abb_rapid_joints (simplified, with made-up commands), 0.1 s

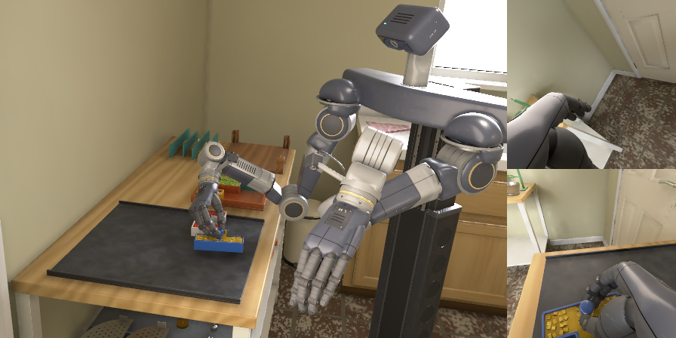R joints 55 23 -22 94 61 -104 -20, 426 -267 82, -20 54 -82, 94 34 0, 14, tips 14 32 124, 24 61 126, 6 61 125, -9 41 57, -19 37 58. L joints -18 71 40 87 -41 -101 -23, 583 296 280, 0 0 -100, -96 -28 0, 96, tips 15 12 123, 21 -106 124, 4 -106 125, -13 -107 122, -28 -104 102. Torso joints 622. Base. Camera 1085 788 721, -55 -76 -34, -82 56 7
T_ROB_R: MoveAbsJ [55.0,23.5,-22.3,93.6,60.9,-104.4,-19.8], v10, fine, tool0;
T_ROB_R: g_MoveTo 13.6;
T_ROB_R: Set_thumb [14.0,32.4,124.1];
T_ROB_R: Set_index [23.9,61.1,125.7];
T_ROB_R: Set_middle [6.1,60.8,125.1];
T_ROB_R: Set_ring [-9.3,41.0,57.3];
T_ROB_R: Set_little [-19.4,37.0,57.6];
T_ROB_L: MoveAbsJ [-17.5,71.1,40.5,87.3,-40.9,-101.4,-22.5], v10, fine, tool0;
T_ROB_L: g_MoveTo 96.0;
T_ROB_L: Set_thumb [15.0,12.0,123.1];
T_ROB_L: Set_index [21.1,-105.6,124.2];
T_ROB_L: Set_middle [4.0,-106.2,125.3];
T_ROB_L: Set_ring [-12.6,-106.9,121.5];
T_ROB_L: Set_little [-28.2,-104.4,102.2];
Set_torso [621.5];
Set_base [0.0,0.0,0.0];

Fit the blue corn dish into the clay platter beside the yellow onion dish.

T_ROB_R: MoveAbsJ [54.8,24.6,-21.9,94.5,61.7,-105.5,-18.0], v150, fine, tool0;
T_ROB_R: g_MoveTo 0.1;
T_ROB_R: Set_thumb [17.1,55.0,116.1];
T_ROB_R: Set_index [21.8,49.2,121.7];
T_ROB_R: Set_middle [5.6,50.4,120.7];
T_ROB_R: Set_ring [-9.5,41.1,56.8];
T_ROB_R: Set_little [-18.7,37.0,57.8];
T_ROB_L: MoveAbsJ [-17.5,71.1,40.5,87.4,-40.9,-101.4,-22.5], v10, fine, tool0;
